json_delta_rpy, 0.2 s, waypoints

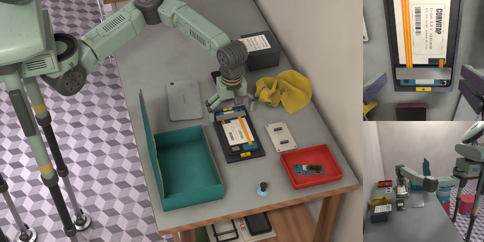R 719 -170 31, 0 0 -100, -100 3 0, 119. Base. Camera 329 -1313 1303, 13 67 -73, 97 -24 -5

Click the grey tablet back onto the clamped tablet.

{"arm": {"position": {"x": -0.9, "y": 1.1, "z": 11.0}, "rotation": {"roll": 0.2, "pitch": 0.5, "yaw": 0.1}, "grip": 1.00}, "base": {"forward": -0.7, "left": -0.2, "turn_left": 0.0}}
